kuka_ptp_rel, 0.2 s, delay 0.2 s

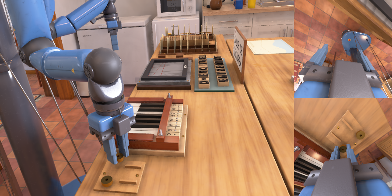R joints 55 -10 109 0 -99 1, 250 -455 919, 0 0 -100, -83 -56 0, 25. L joints 21 -17 131 0 -114 -21, 300 300 1010, 0 0 -100, 0 -100 0, 94. Torso joints 830. Base. Camera 267 -950 1294, 12 89 -43, 98 -17 -9

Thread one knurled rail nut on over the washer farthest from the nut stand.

R: PTP_REL {A1 -4.22, A2 -0.25, A3 4.52, A4 0.00, A5 -4.10, A6 -5.04}
R: GRIP(19.1)
